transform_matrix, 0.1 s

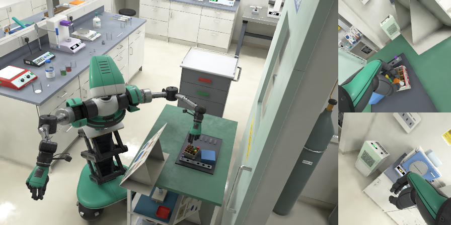R 665 -553 281, 4 -14 -99, 77 -63 12, 10, tips 15 33 124, 21 57 126, 4 59 126, -10 43 56, -22 41 51. L 514 431 91, -2 -1 -100, -67 74 1, 8, tips 15 -34 124, 24 -58 126, 7 -57 126, -10 -43 56, -22 -42 51. Base. Camera 1619 -602 1386, -65 48 -58, 54 84 9
right matrix: 0.636 0.770 0.039 0.665 0.767 -0.626 -0.143 -0.553 -0.085 0.121 -0.989 0.281; gripper: 0.010; thumb: 0.015 0.033 0.124; index: 0.021 0.057 0.126; middle: 0.004 0.059 0.126; ring: -0.010 0.043 0.056; little: -0.022 0.041 0.051
left matrix: -0.738 -0.674 -0.016 0.514 -0.674 0.739 -0.007 0.431 0.016 0.006 -1.000 0.091; gripper: 0.008; thumb: 0.015 -0.034 0.124; index: 0.024 -0.058 0.126; middle: 0.007 -0.057 0.126; ring: -0.010 -0.043 0.056; little: -0.022 -0.042 0.051
base: 0.000 0.000 0.000

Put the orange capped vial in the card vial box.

right matrix: 0.636 0.770 0.039 0.664 0.767 -0.626 -0.143 -0.553 -0.085 0.121 -0.989 0.282; gripper: 0.009; middle: 0.005 0.059 0.126; ring: -0.011 0.042 0.056; little: -0.021 0.041 0.051
left matrix: -0.739 -0.674 -0.016 0.514 -0.674 0.739 -0.008 0.430 0.017 0.005 -1.000 0.083; gripper: 0.000; thumb: 0.015 -0.042 0.122; index: 0.023 -0.054 0.124; middle: 0.006 -0.053 0.124; little: -0.021 -0.041 0.051
